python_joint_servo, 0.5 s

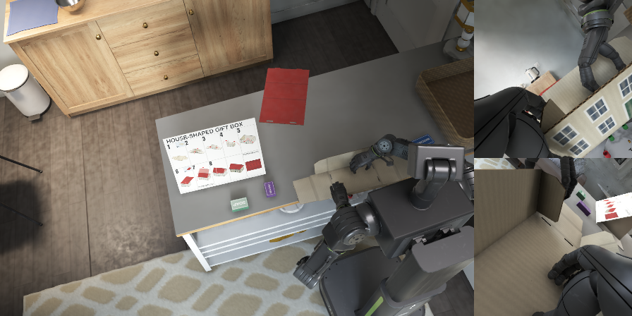R joints 26 28 -49 82 69 -58 -58, 449 -85 755, 0 0 -100, 12 99 0, 44, tips 13 11 104, 18 68 105, 4 67 105, -11 68 102, -23 70 92. L joints -10 31 -53 112 -56 -44 84, 361 59 791, 47 -17 -86, -86 13 -50, 51, tips 13 -8 104, 18 -72 106, 4 -71 106, -11 -71 102, -23 -73 91. Torso joints 773. Base. Camera -323 552 2518, 51 -6 -86, -30 -95 -12
right.servo_j([0.451, 0.494, -0.851, 1.425, 1.203, -1.012, -1.009])
right.gripper.move(0.044)
right.move_thumb(0.013, 0.011, 0.104)
right.move_index(0.018, 0.068, 0.105)
right.move_middle(0.004, 0.067, 0.105)
right.move_ring(-0.011, 0.068, 0.102)
right.move_little(-0.023, 0.070, 0.092)
left.servo_j([-0.174, 0.543, -0.928, 1.959, -0.977, -0.772, 1.465])
left.gripper.move(0.051)
left.move_thumb(0.013, -0.008, 0.104)
left.move_index(0.018, -0.072, 0.106)
left.move_middle(0.004, -0.071, 0.106)
left.move_ring(-0.011, -0.071, 0.102)
left.move_little(-0.023, -0.073, 0.091)
torso.move(0.773)
base.move(0.000, 0.000, 0.000)

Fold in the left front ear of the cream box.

right.servo_j([0.453, 0.482, -0.865, 1.395, 1.181, -1.011, -1.006])
right.gripper.move(0.048)
right.move_thumb(0.013, 0.010, 0.104)
right.move_index(0.018, 0.075, 0.105)
right.move_middle(0.003, 0.068, 0.107)
right.move_ring(-0.011, 0.068, 0.103)
right.move_little(-0.023, 0.069, 0.091)
left.servo_j([-0.175, 0.481, -0.952, 1.950, -0.978, -0.810, 1.421])
left.gripper.move(0.027)
left.move_thumb(0.012, -0.013, 0.104)
left.move_index(0.017, -0.062, 0.105)
left.move_middle(0.004, -0.050, 0.105)
left.move_ring(-0.011, -0.049, 0.102)
left.move_little(-0.023, -0.050, 0.091)
torso.move(0.772)
